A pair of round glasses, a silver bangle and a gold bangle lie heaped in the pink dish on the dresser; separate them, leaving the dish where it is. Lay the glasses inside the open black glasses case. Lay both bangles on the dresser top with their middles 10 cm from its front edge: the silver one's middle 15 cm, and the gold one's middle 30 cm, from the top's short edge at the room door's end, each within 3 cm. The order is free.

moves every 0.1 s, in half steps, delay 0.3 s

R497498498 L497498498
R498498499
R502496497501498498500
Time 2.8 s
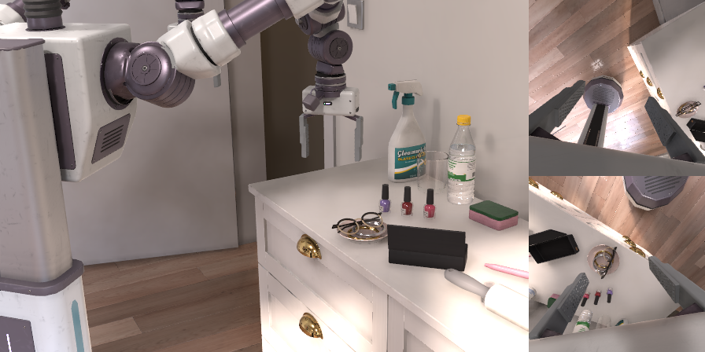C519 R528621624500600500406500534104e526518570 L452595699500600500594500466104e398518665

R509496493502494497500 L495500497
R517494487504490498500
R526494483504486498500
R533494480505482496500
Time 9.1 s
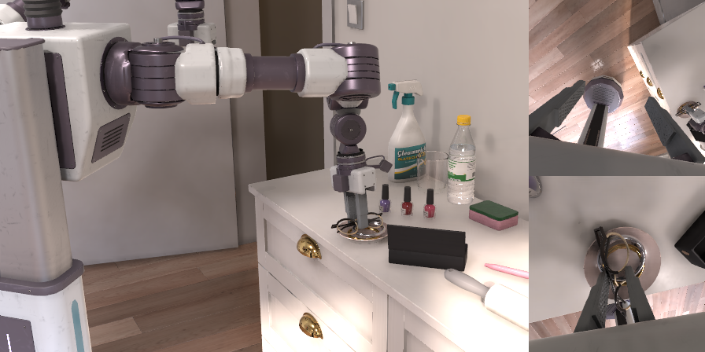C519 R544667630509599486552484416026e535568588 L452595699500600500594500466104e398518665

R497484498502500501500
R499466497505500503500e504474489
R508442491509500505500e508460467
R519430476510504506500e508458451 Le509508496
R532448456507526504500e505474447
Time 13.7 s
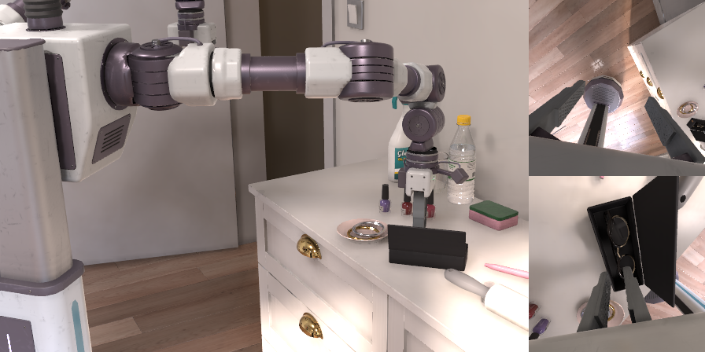C519 R568656604498600493468492405022e537562565 L451595699500600500594500466104e398518665

R438502577511500497500
R448506565
R461512547
R476516530
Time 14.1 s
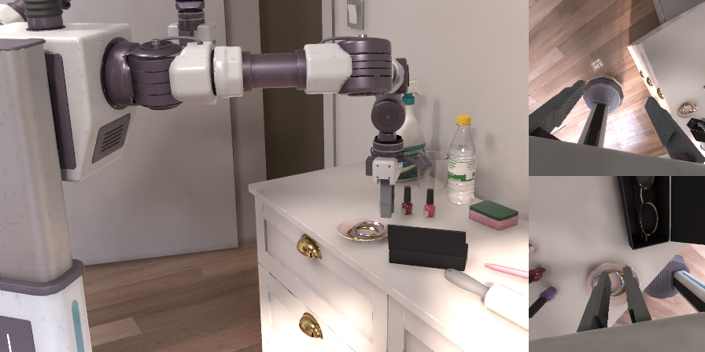C519 R553657624500600500468500405022e537562571 L452595699500600500594500466104e398518665

R487514514
R495508501
hold
hold
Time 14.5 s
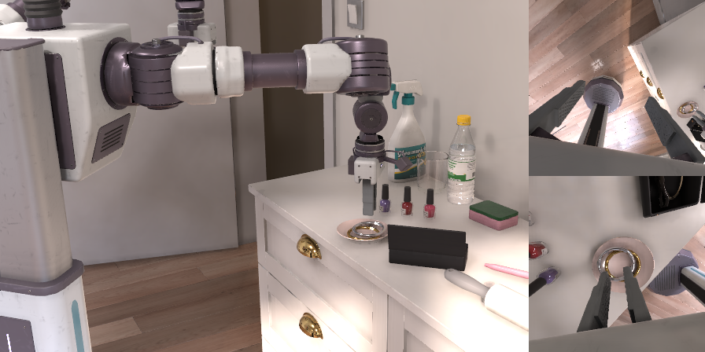C519 R549660630500600500468500405022e537563576 L452595699500600500594500466104e398518665

hold
hold
R498510499502500497500
R499522497503500495500
R500536496503500495500
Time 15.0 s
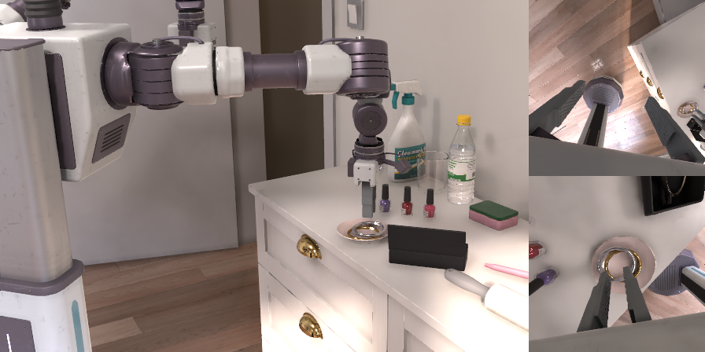C519 R549660629500600500468500405022e537563576 L452595699500600500594500466104e398518665

R499540497
R498532499
R497520501501500498505
R498508499
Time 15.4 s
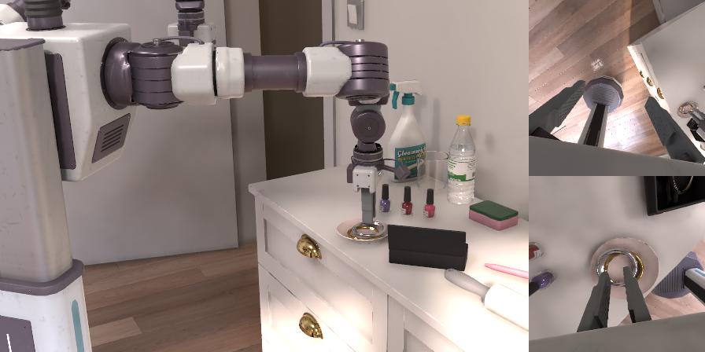C519 R549666629503600502468502405022e537566576 L452595699500600500594500466104e398518665

hold
hold
R497498498500500500515
hold
